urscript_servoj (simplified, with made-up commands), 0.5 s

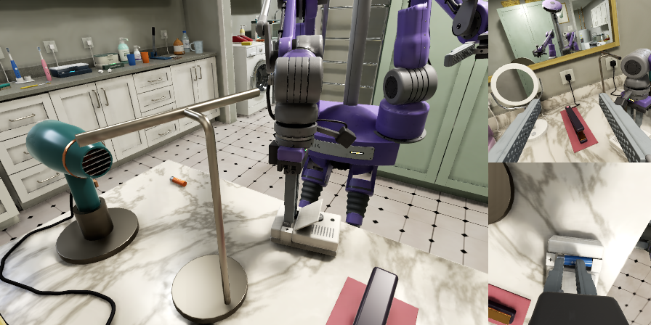R joints -18 35 102 -3 76 100, 569 13 871, 10 3 -99, -99 -13 -10, 16. L joints 33 -16 112 95 54 76, 444 251 1135, 93 -37 -7, -38 -92 -14, 80. Torso joints 269. Camera 974 143 1205, -77 -43 -47, -47 88 -4
right: servoj([-0.3060, 0.6106, 1.7735, -0.0501, 1.3251, 1.7475])
right: rq_move(205)
left: servoj([0.5689, -0.2729, 1.9562, 1.6582, 0.9496, 1.3221])
left: rq_move(0)
set_torso([0.269])

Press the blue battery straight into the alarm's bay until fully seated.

right: servoj([-0.3025, 0.6469, 1.8304, -0.0496, 1.3252, 1.7441])
left: servoj([0.5645, -0.2671, 1.9557, 1.6567, 0.9452, 1.3232])
